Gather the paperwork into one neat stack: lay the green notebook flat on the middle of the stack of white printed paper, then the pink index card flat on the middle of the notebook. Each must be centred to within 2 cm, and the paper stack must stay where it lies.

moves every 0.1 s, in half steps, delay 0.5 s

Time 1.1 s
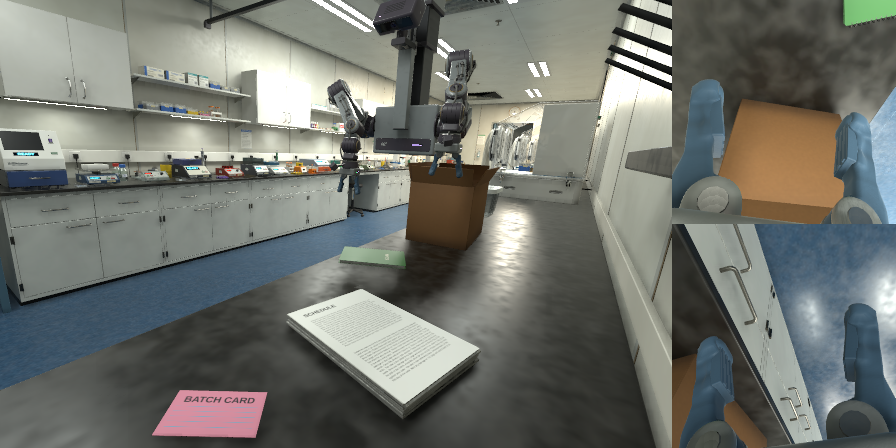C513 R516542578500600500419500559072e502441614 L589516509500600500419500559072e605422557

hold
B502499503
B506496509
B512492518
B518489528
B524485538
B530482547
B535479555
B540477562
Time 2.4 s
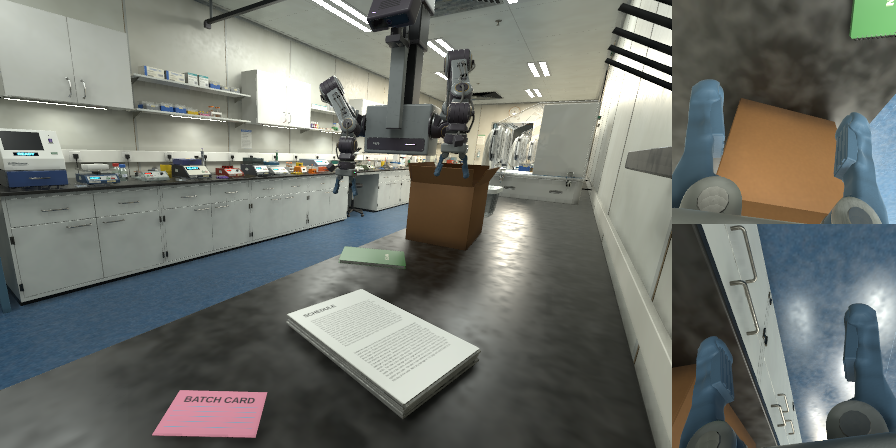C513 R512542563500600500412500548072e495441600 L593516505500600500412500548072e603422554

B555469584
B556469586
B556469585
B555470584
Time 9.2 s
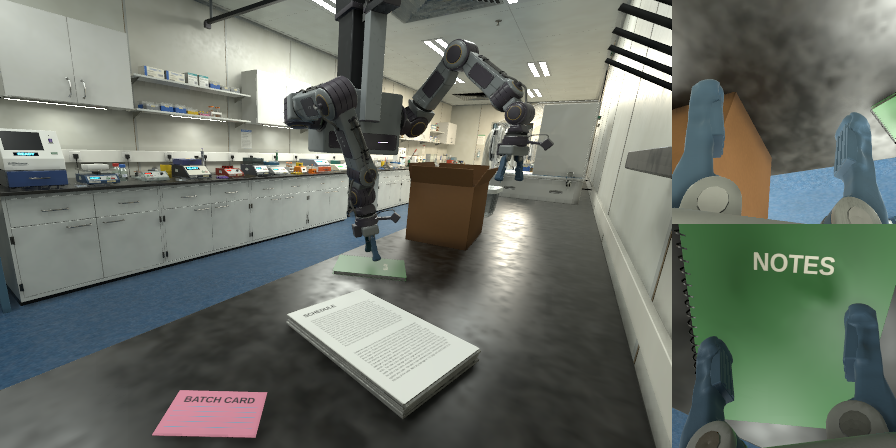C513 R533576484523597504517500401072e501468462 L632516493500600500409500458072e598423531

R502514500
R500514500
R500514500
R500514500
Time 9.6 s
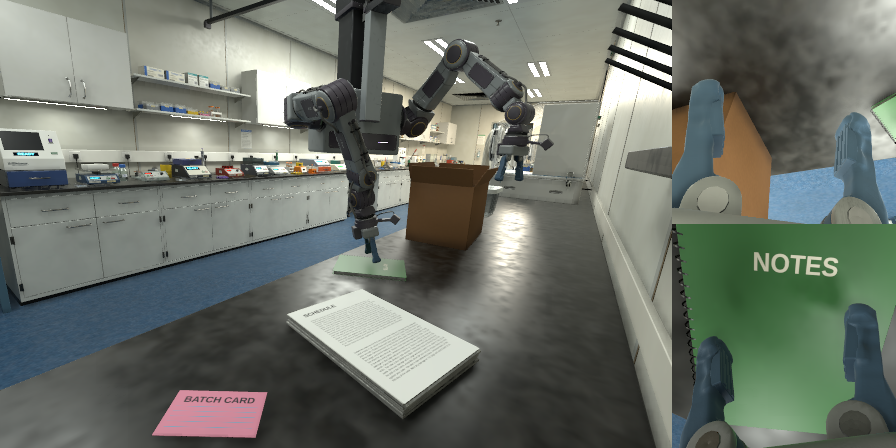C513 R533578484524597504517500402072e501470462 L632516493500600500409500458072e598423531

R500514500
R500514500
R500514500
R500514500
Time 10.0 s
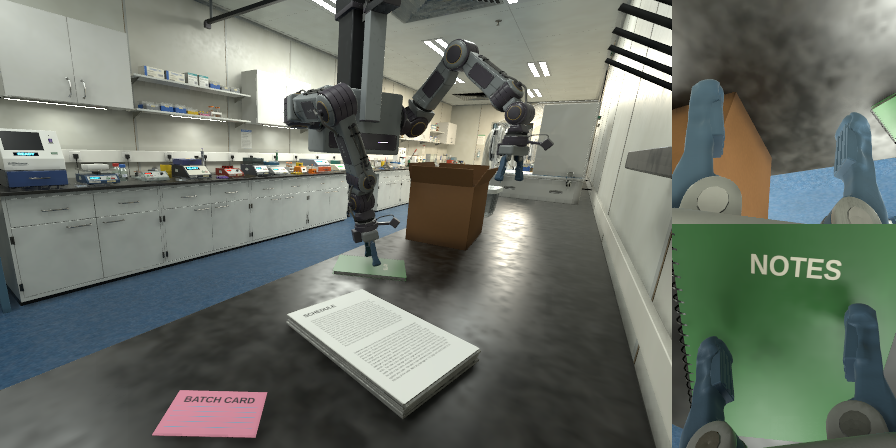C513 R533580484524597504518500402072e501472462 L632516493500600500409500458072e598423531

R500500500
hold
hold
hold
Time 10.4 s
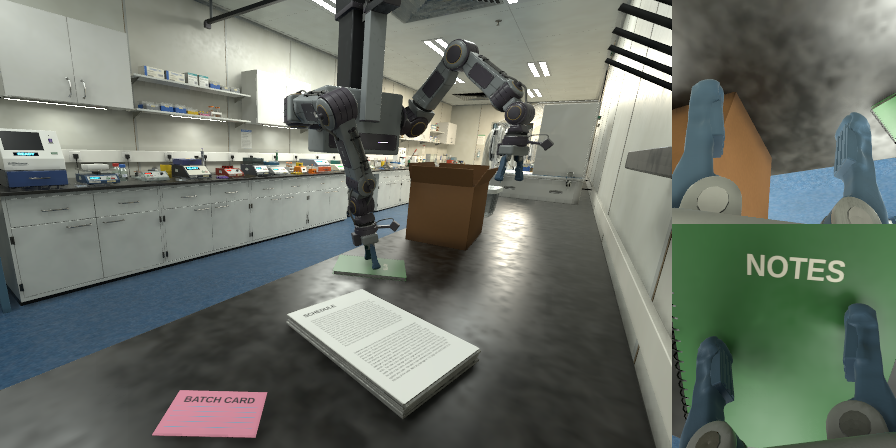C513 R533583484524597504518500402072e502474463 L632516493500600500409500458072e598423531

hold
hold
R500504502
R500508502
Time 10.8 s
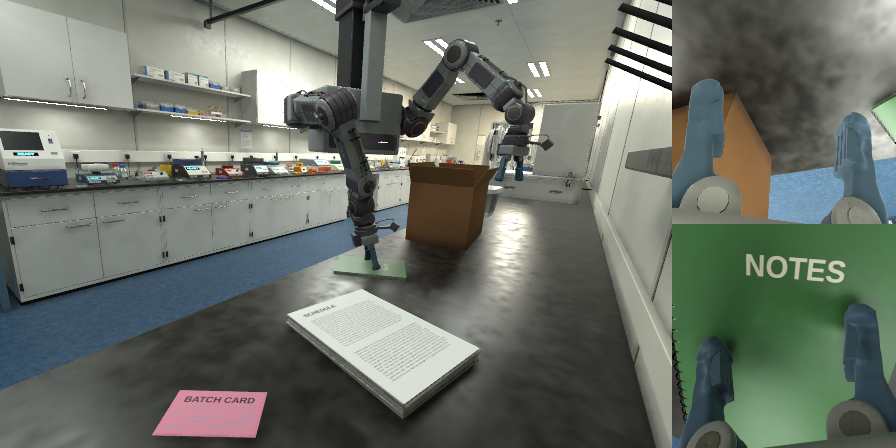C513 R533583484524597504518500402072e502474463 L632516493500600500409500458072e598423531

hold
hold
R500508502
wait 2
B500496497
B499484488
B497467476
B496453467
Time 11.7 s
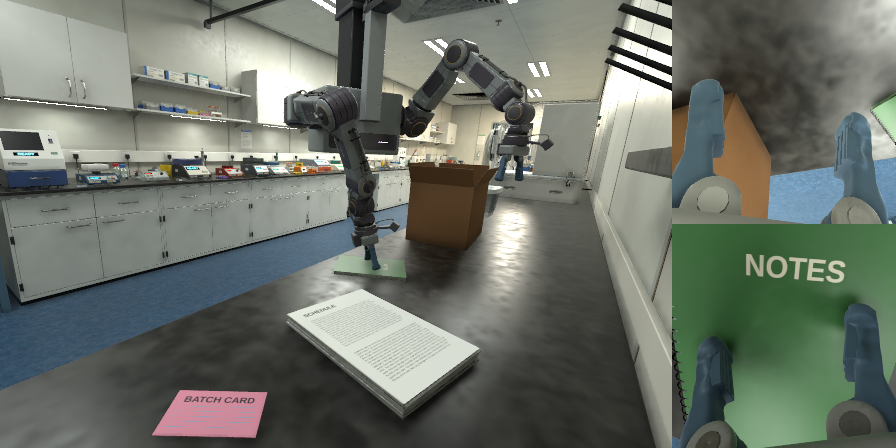C513 R533583484524597504518500402072e502474463 L632516493500600500409500458072e598423531

B495447462
B496450464
B497460471
B498476482
hold
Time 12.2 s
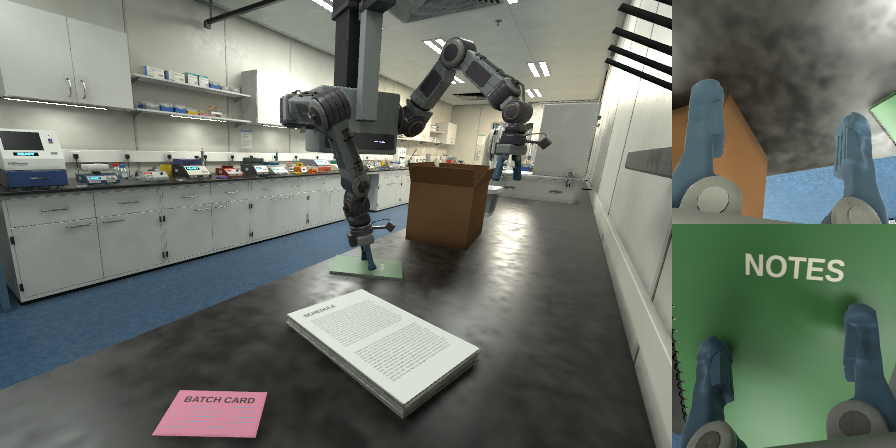C513 R527583482525597504515500401072e493474461 L625516488500600500408500461072e591423526

hold
hold
R502508502500500500500
hold
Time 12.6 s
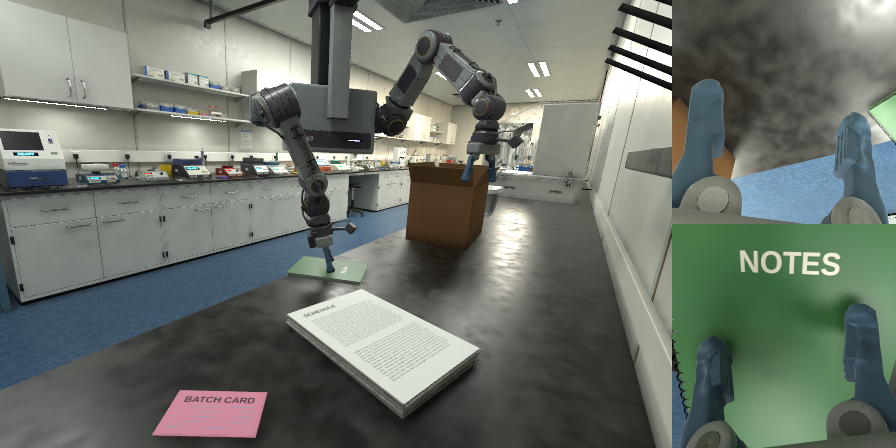C513 R499583474525597501504500400072e465475457 L597516470500600500405500470072e569423513

R504508502
hold
hold
R504474502
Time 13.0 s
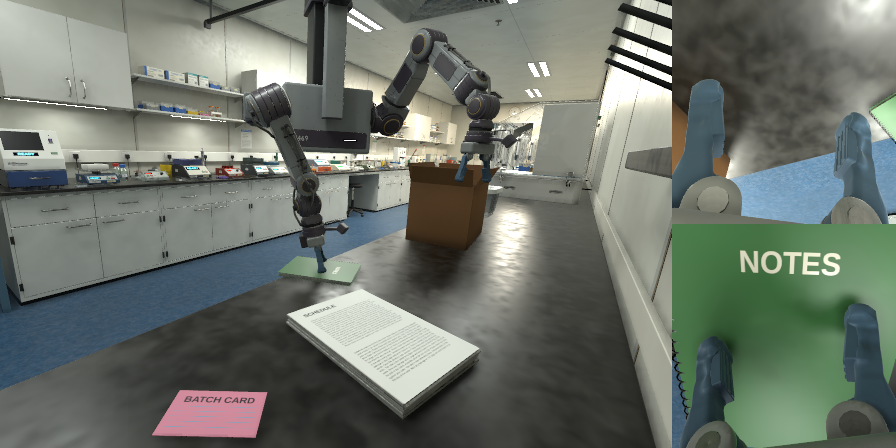C513 R496583473524597501503500400072e462474457 L595516469500600500404500471072e567423511

R504450502500502500490
R500444502504506496474
R488462502510516492500
R472482509525536481500
R456492515535556471500
R443496518545572461500
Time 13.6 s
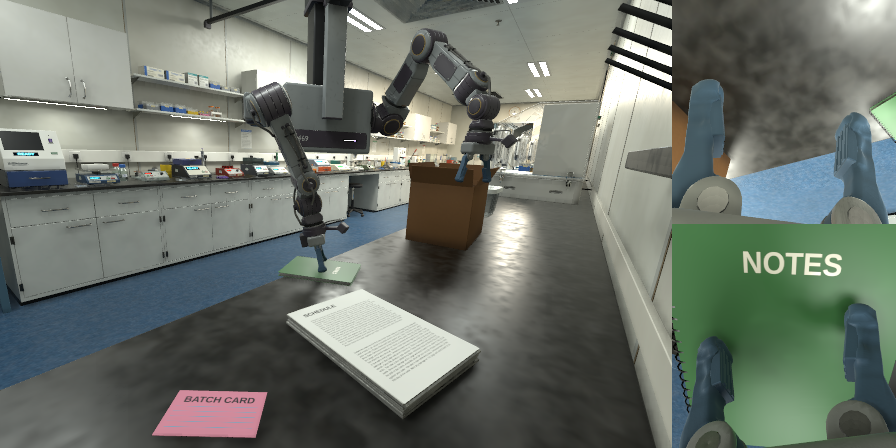C513 R496581474524597501503500400072e462474457 L595516469500600500404500471072e567423511

R437500520549580457500
R433500520553584455500
R433500518553584455500e329568547
R432500516551584455500
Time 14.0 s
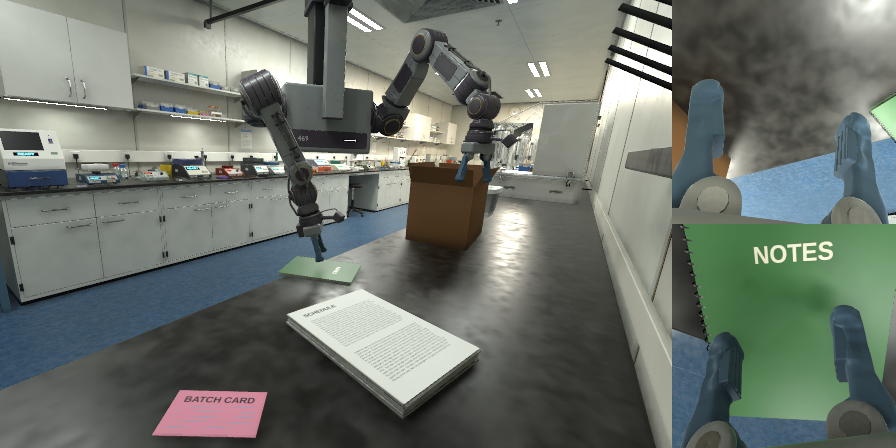C513 R494575475531595505490509401052e456468455 L595516469500600500404500471072e567423511

R432500514551584455500
R432500514549584455500
R432502512549582455500
R436504512547576455500
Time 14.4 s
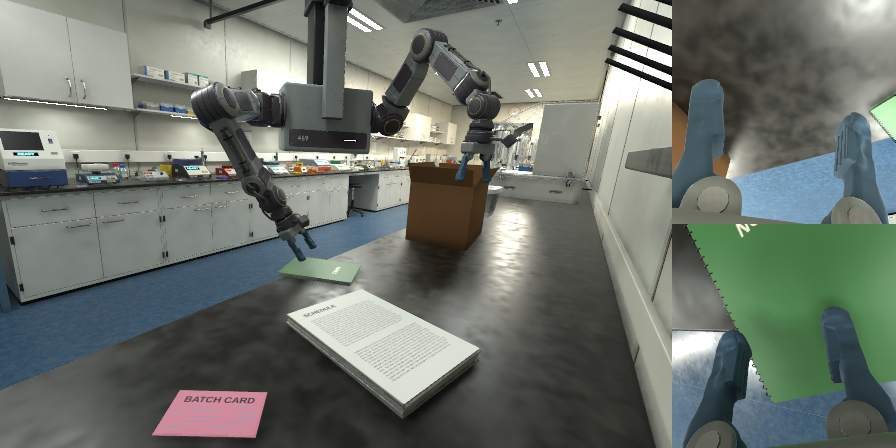C513 R483574478557582510453542422046e429476454 L595516469500600500404500471072e567422511

R442510508541568451500
R460522505525548447500
R480534501510530442500
R498538502496512442500e538630587
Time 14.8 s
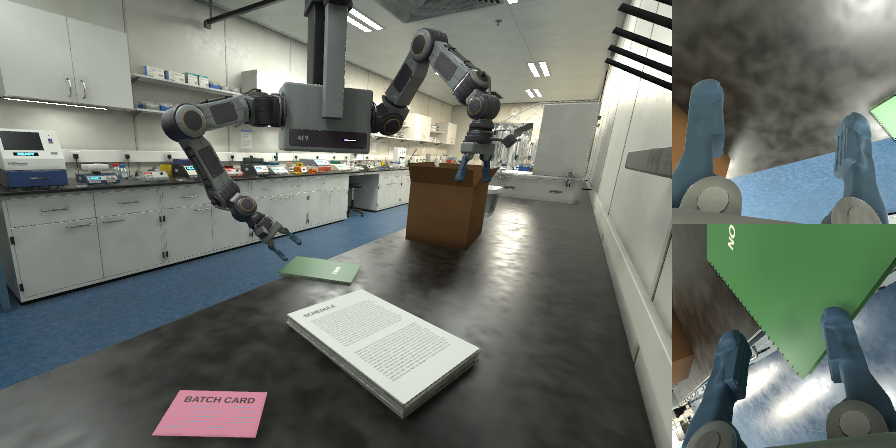C513 R472574481578562499440574468046e405486466 L595516469500600500404500471072e567422511

R508536502490504444500e549632611
R508532504487502452500e560622630
R506526504489502464500e568604630
R502524504493502474500e575580620
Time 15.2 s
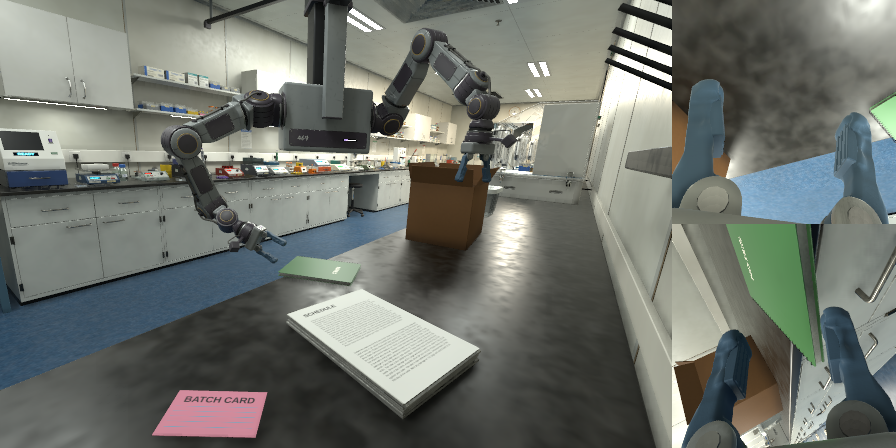C513 R463577481589541480460591506046e396498478 L595516469500600500404500471072e567422511

R494520506498504486500e558550586
Re535524547
hold
hold
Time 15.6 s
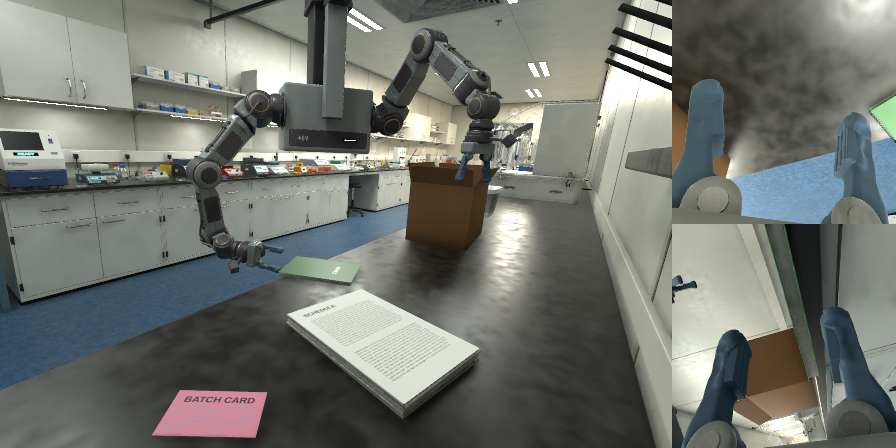C513 R464582481597509476492600502046e404520495 L595516469500600500404500471072e567422511

hold
hold
hold
R512500494
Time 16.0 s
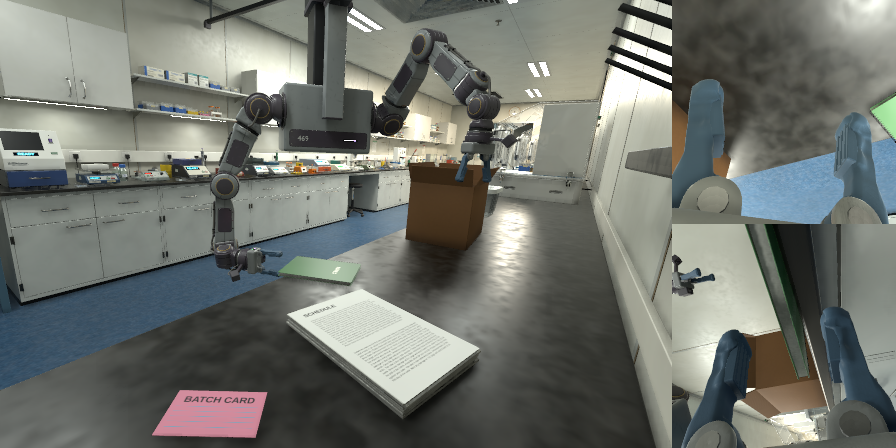C513 R464585482597500475500600500046e414530511 L595516469500600500404500471072e567423511

R526500491e495494480
R542500485500498500500e493492468
R548500485e493490464
R546500485e497492468
R540500489500498502500e499494474
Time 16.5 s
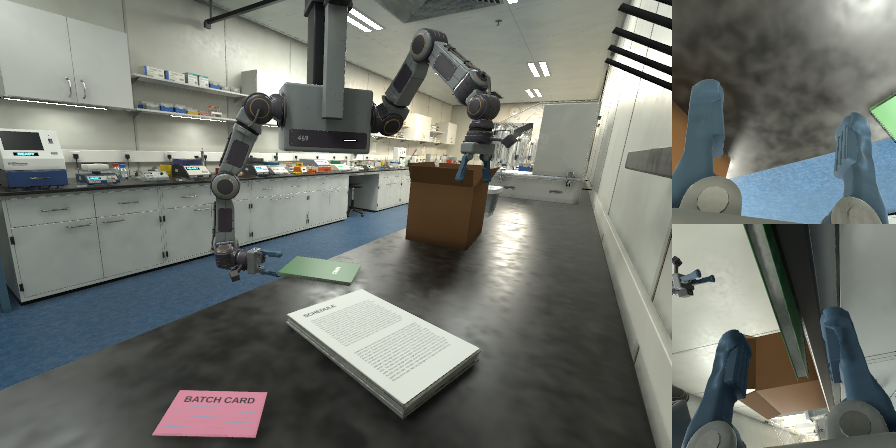C513 R464585482597500475500600500046e414531511 L595516469500600500404500471072e567423511

R524500493e498494484
R512500496e498496492
Re498500498
R500502500500500500460
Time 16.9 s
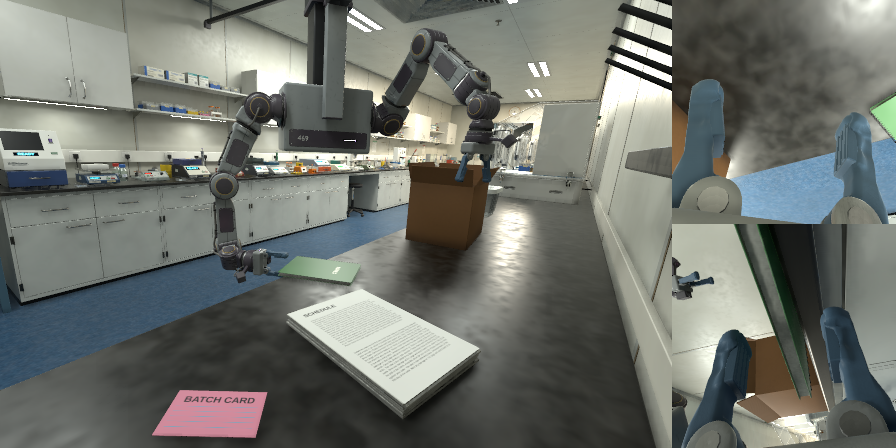C513 R470585480597500475500600500046e414530507 L595516469500600500404500471072e567423511

R500502500500500500460
R500500500500500500460
R500500500500500500460
R500500500500500500466
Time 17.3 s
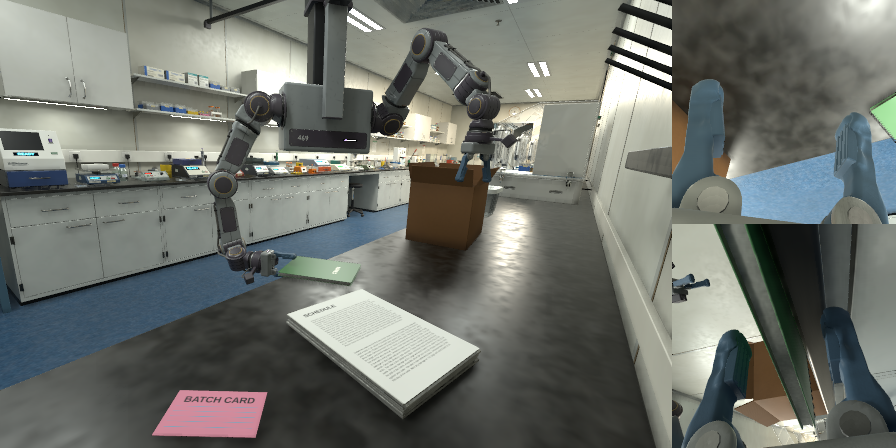C513 R475585478597500476500600500046e414529504 L595516469500600500404500471072e567422511

R500500500
hold
hold
hold
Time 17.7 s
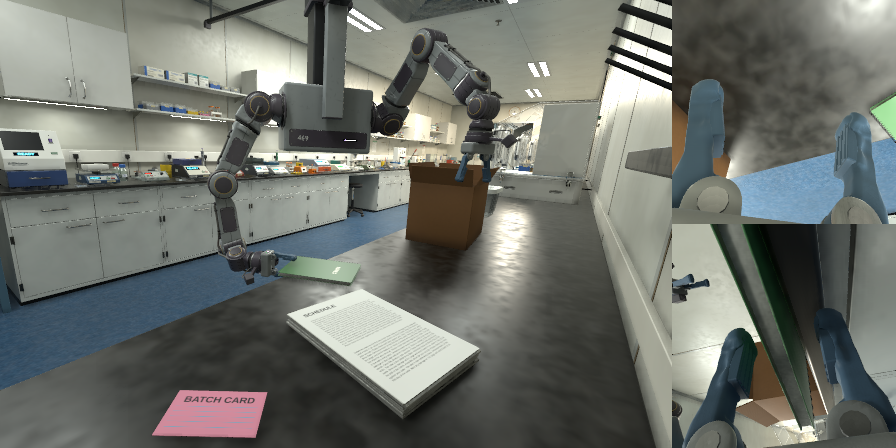C513 R475585478597500476500600500034e414529504 L595516469500600500404500471072e567422511

hold
hold
hold
R500490500
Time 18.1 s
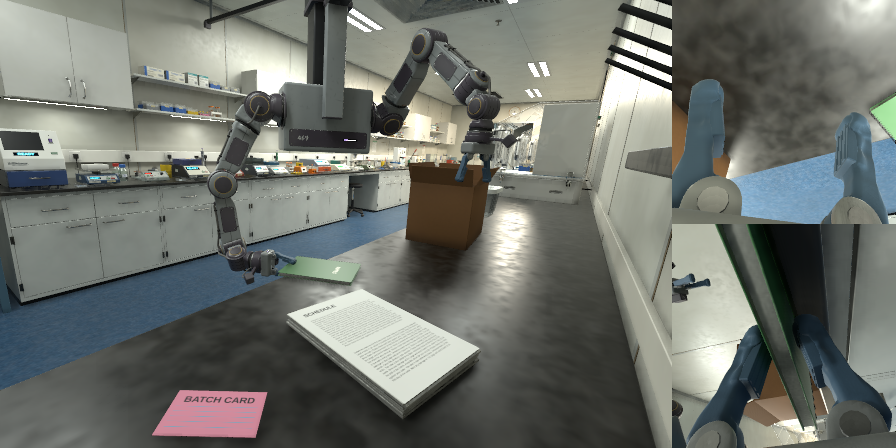C513 R475585478597500476500600500012e414529504 L595516469500600500404500471072e567422511

R502474498
R512444496
R522418491
R536400483498500496500
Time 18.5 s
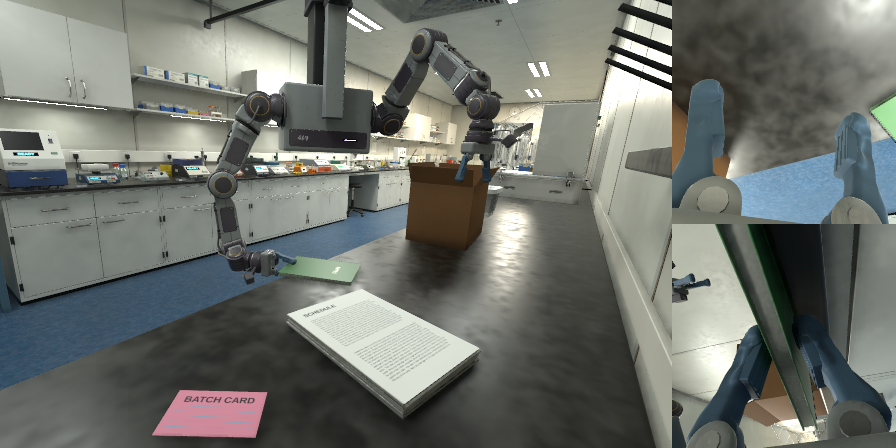C513 R475585478597500476500600500012e414529504 L595516469500600500404500471072e567422511

R547400469498504496500
R554420439498512496500
R553444409500520496500e507482468
R551466385498526496500e523500477
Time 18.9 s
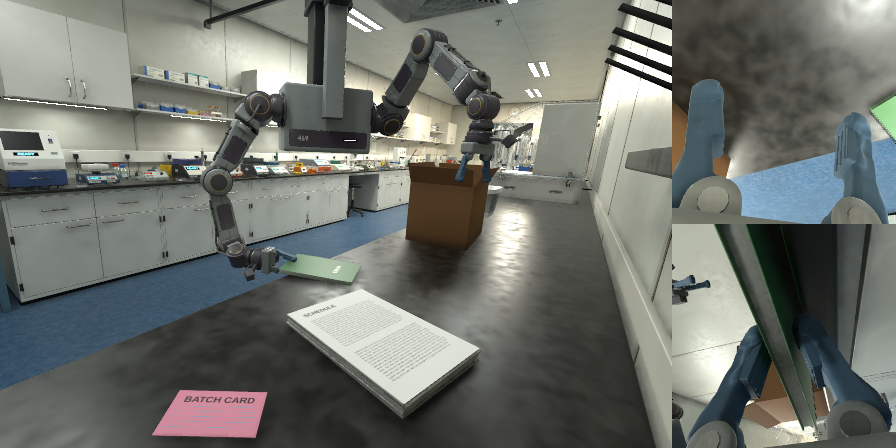C513 R476582478597502475499600500012e410525499 L595516469500600500404500471072e567422511

R548476373498530496500e533510481
R548480369498532496500
R548480367500532496500
R546482367500532498500
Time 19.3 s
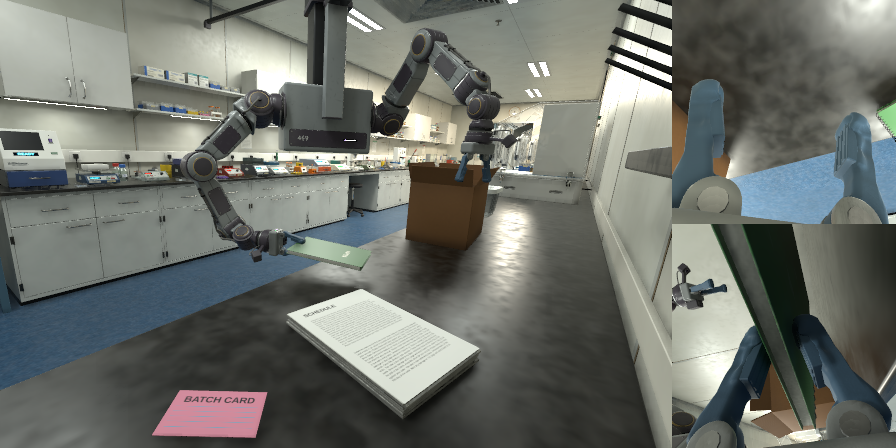C513 R483566473596502472498600500012e404514486 L595516469500600500404500471072e567422511

R546482369498532498500
R546482369498534498500
R546480369498534498500
R546480369500534498500
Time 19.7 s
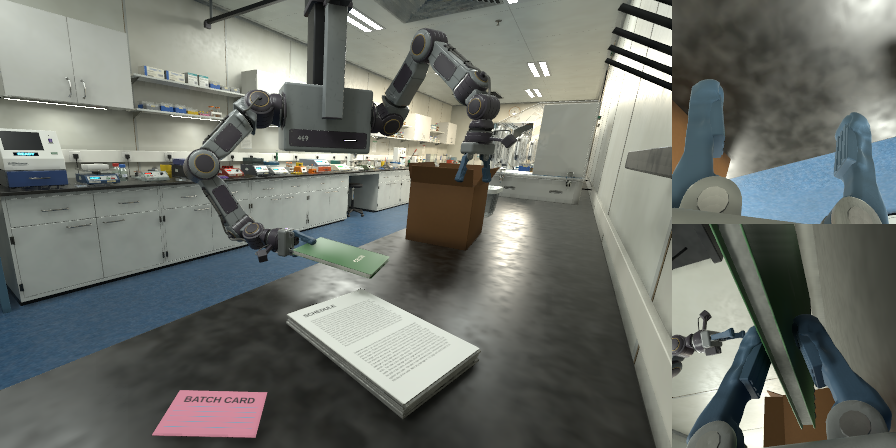C513 R492562453590501457499600500012e408515482 L595516469500600500404500471072e567422511

R542482375500532498500
R535484397500526498500
R524488425498520498500
R513492456
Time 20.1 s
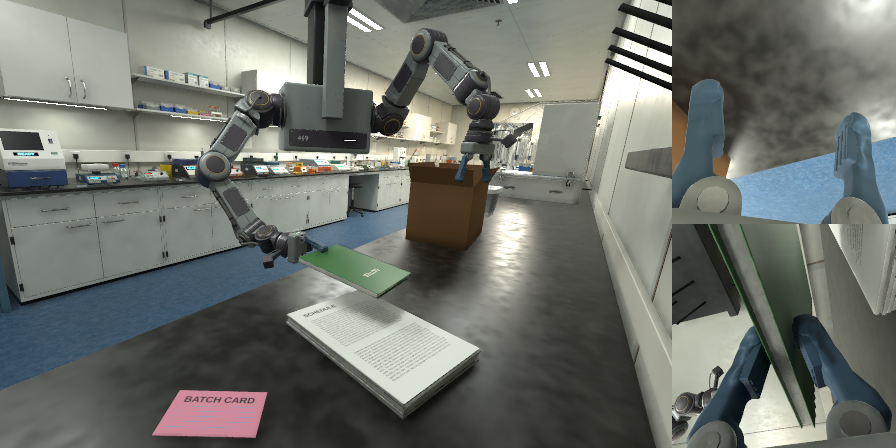C513 R500560430581501441499600500012e419517477 L595516469500600500404500471072e567422511

hold
hold
hold
hold
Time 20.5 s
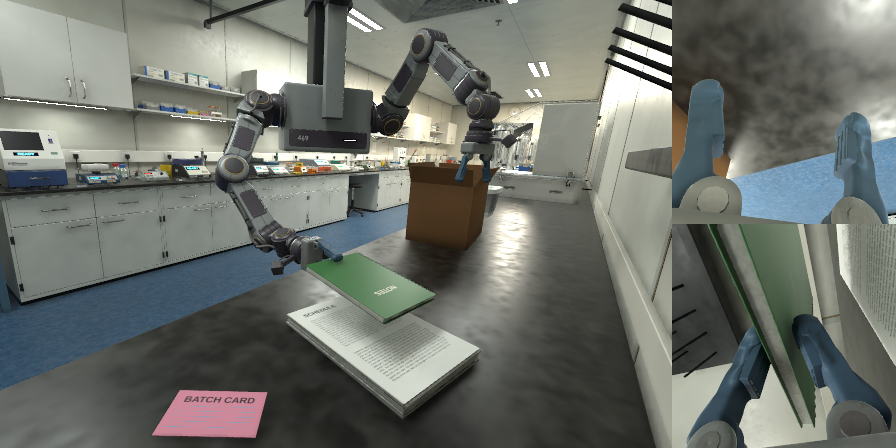C513 R507557409569501427499600501012e433518474 L595516469500600500404500471072e567422511

hold
R500496498
R502496498
hold
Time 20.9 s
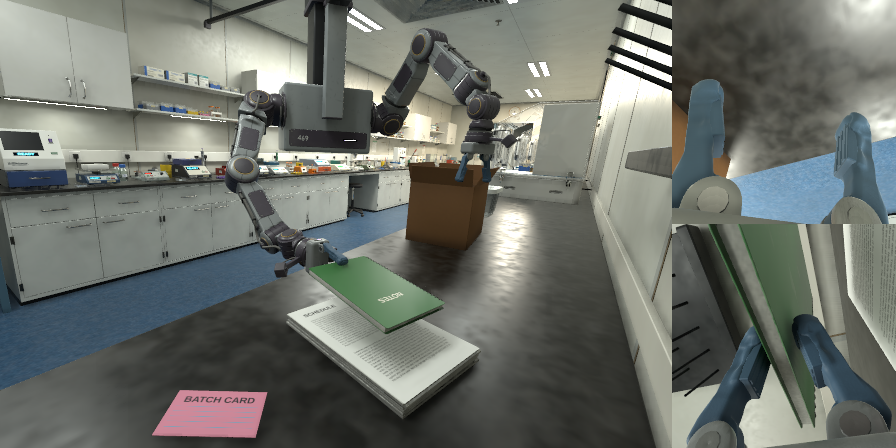C513 R509556404565501424499600501012e438518474 L595516469500600500404500471072e567422511

R502496500498500496500
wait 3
R500508500502500502500
R500520500506500506500
R500536500512500512500e496502502
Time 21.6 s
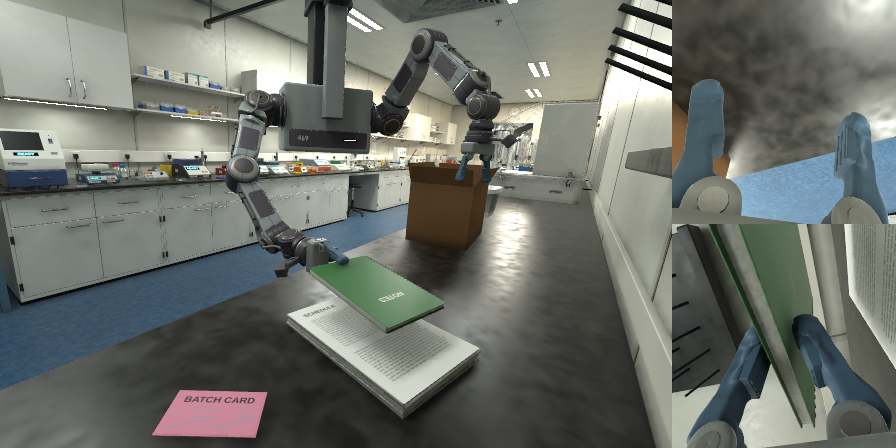C513 R509556403565501424499600500012e439518474 L595516469500600500404500471072e567422511

R502548500518500516500e496500500
R502558502521500519500
R502560504521498519500
R502558504522498517500
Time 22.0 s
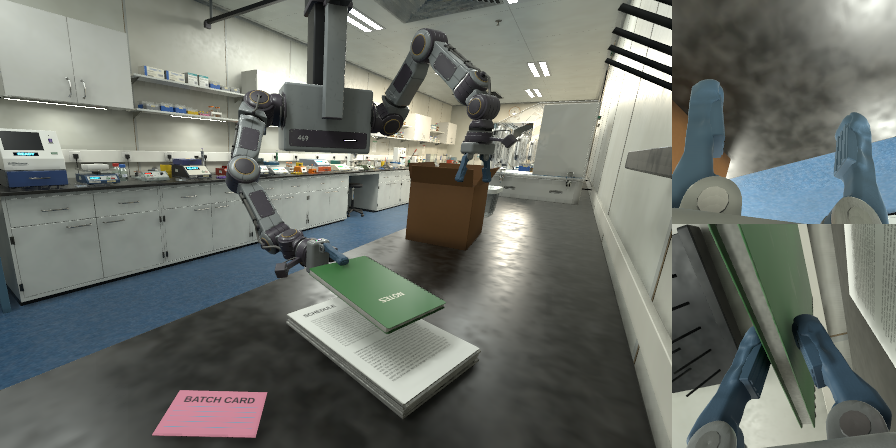C513 R509557404565502424499600501012e439519474 L595516469500600500404500471072e567422511

R502556502521498521510
R504540500523500521506
R502520498523500523512
R502502496527500525500
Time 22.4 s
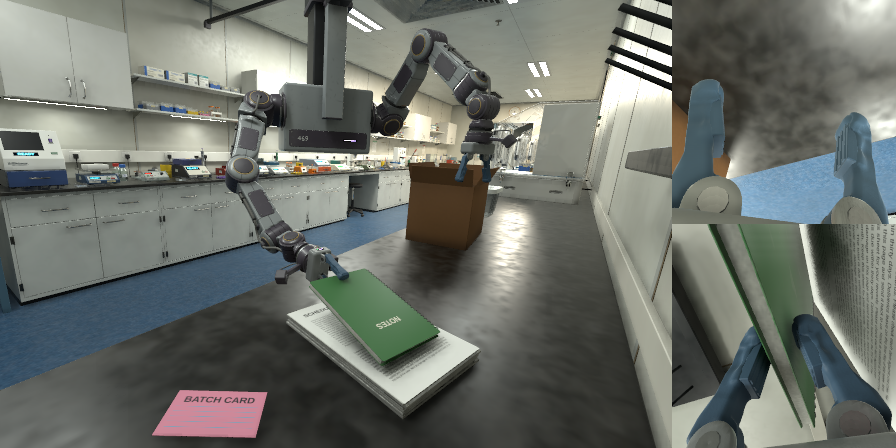C513 R509566404564517425489599513012e438518474 L595516469500600500404500471072e567423511

R502494496531500527512
R504490494533500529500
R504488496533500529515
R504490496529500525500
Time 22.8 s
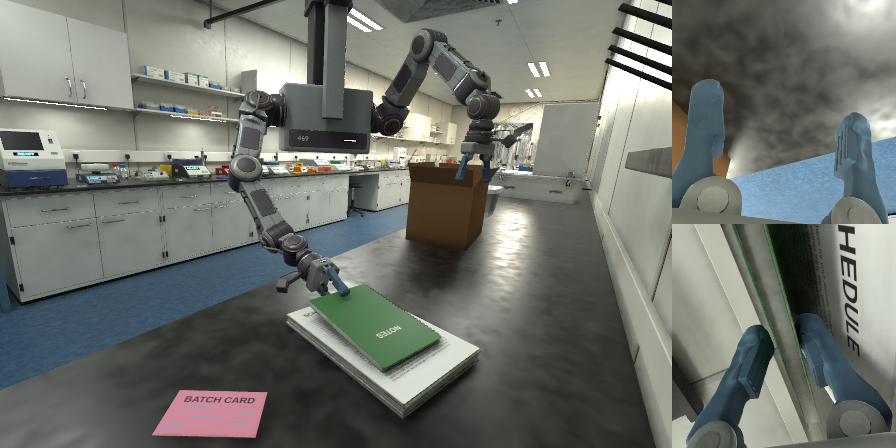C513 R510574404562532428479595524018e441518473 L595516469500600500404500471072e567423511

R502492498521500519500
R502494500514500512500
hold
hold
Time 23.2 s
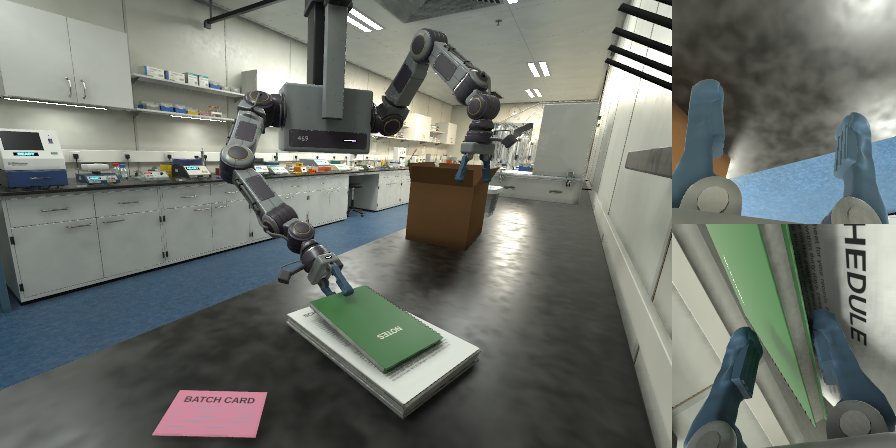C513 R510574404555553436465585540032e437511467 L595516469500600500404500471072e567423511

hold
hold
R496500504
R490500510
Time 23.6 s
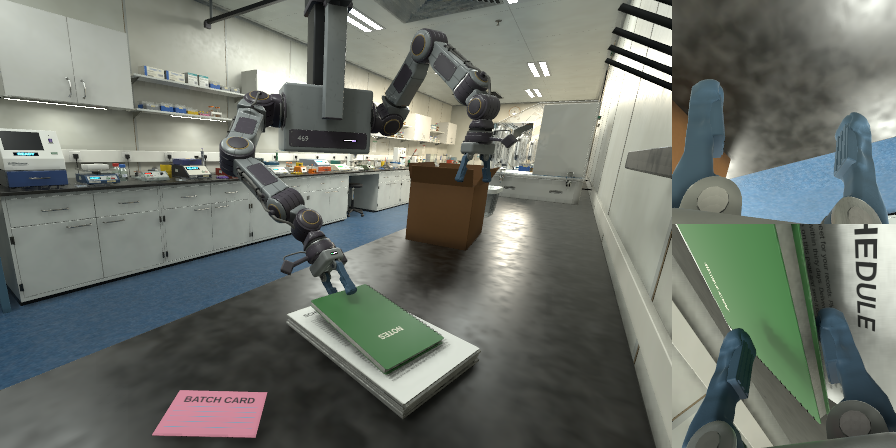C513 R510573403549566443456575550040e439506463 L595516469500600500404500471072e567423511

R481502519e468508507
R475500527e458506509
R469488533
R467470537500500500532
R465444541502500500500
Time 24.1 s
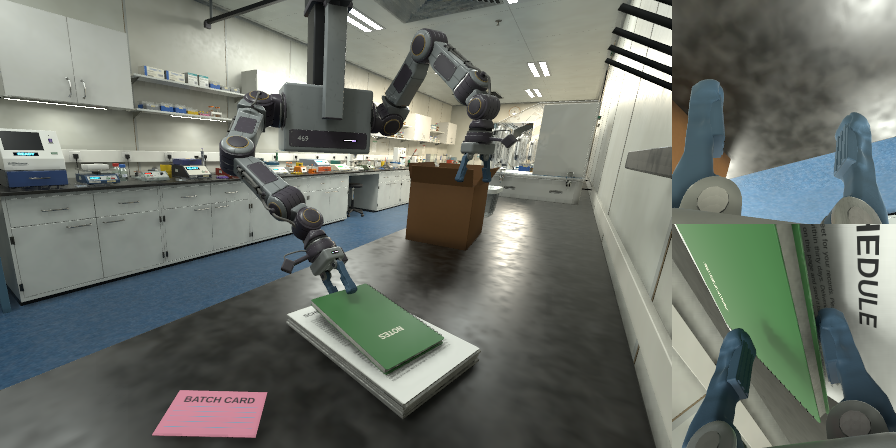C513 R510572404548567443456574550040e439505463 L595516469500600500404500471072e567423511

R463424543504500502500
R461410545510500508500
R461410545516498512500
R467422539516498514500
